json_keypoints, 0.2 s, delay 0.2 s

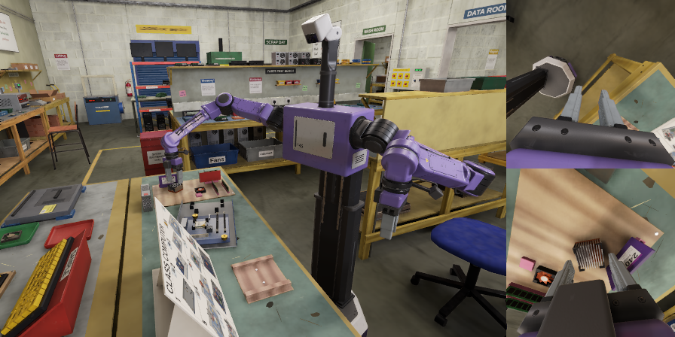R 463 -609 58, 0 0 -100, 33 -94 0, 66. L 329 420 176, 0 0 -100, 99 17 0, 33. Base. Camera 1037 676 599, -62 -71 -34, -75 66 -2
{"right": {"points": [462.8, -609.0, 177.6, 448.8, -568.0, 57.6, 477.3, -649.5, 57.5]}, "left": {"points": [329.2, 420.0, 295.5, 355.3, 424.2, 175.5, 303.3, 415.2, 175.5]}, "base": [0.0, 0.0, 0.000]}

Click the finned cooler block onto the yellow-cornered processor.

{"right": {"points": [464.9, -606.1, 148.8, 450.9, -565.1, 28.9, 479.4, -646.6, 28.8]}, "left": {"points": [329.1, 420.1, 295.5, 355.3, 424.3, 175.5, 303.2, 415.3, 175.5]}}
